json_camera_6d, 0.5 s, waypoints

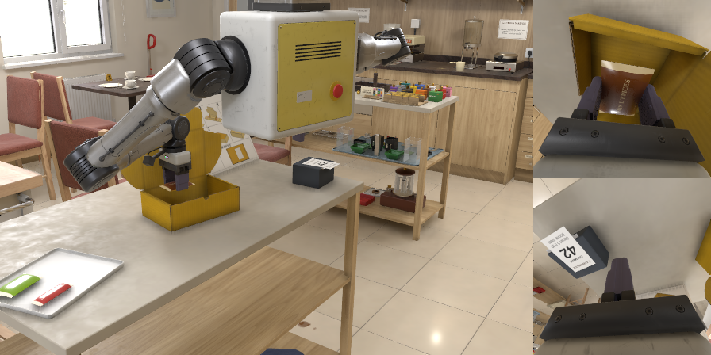R 106 -134 1863, -1 95 31, -75 20 -63, 0. L -271 17 1671, 0 95 32, -67 -24 70, 54. Base. Camera 665, 0 -95 -32
{"right": {"position": [0.106, -0.134, 1.863], "rotation": [0.663, 0.240, -0.709, -0.748, 0.200, -0.632], "gripper": 0.000}, "left": {"position": [-0.271, 0.017, 1.671], "rotation": [-0.744, 0.213, -0.633, -0.668, -0.241, 0.704], "gripper": 0.054}, "base": [0.000, 0.000, 0.000]}

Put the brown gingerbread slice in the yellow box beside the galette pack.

{"right": {"position": [0.106, -0.134, 1.863], "rotation": [0.663, 0.240, -0.709, -0.748, 0.200, -0.632], "gripper": 0.000}, "left": {"position": [-0.271, 0.082, 1.693], "rotation": [-0.744, 0.213, -0.633, -0.668, -0.241, 0.704], "gripper": 0.051}, "base": [0.000, 0.000, 0.000]}
